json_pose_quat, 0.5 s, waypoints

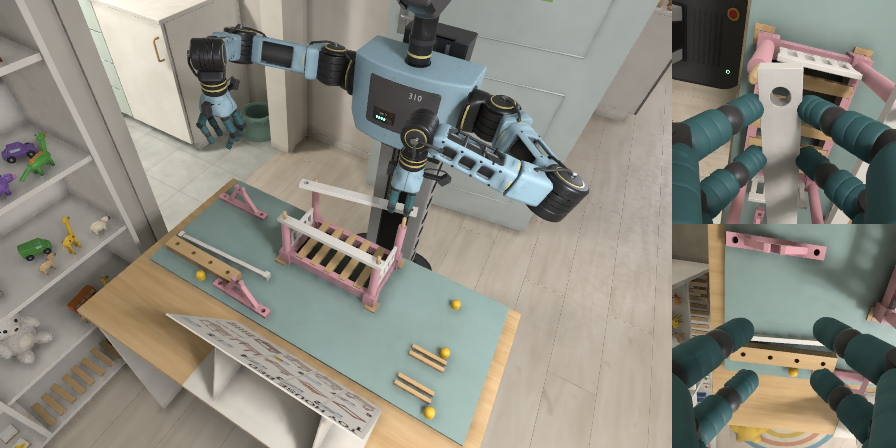R 423 -355 319, 0 0 -100, -15 99 0, 34, tips 19 -25 131, 19 25 131, -19 25 131, -19 -25 131. L 348 122 268, 0 -1 -100, 98 21 0, 17, tips 18 15 129, 19 -19 131, -19 -18 130, -19 15 129. Base. Camera 1044 308 961, -60 -31 -74, -50 86 5
{"right": {"position": [0.423, -0.355, 0.319], "rotation": [0.001, -0.074, 0.997, -0.001], "gripper": 0.034, "thumb": [0.019, -0.025, 0.131], "index": [0.019, 0.025, 0.131], "middle": [-0.019, 0.025, 0.131], "ring": [-0.019, -0.025, 0.131]}, "left": {"position": [0.348, 0.122, 0.268], "rotation": [0.004, 0.628, 0.778, -0.004], "gripper": 0.017, "thumb": [0.018, 0.015, 0.129], "index": [0.019, -0.019, 0.131], "middle": [-0.019, -0.018, 0.130], "ring": [-0.019, 0.015, 0.129]}, "base": [0.000, 0.000, 0.000]}

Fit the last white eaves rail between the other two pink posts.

{"right": {"thumb": [0.019, -0.026, 0.132], "middle": [-0.019, 0.025, 0.132], "ring": [-0.019, -0.025, 0.132]}, "left": {"position": [0.345, 0.106, 0.232], "rotation": [0.008, 0.705, 0.709, -0.006], "gripper": 0.003, "thumb": [0.018, -0.008, 0.118], "index": [0.019, 0.019, 0.108], "middle": [-0.019, 0.016, 0.110], "ring": [-0.019, -0.017, 0.110]}}
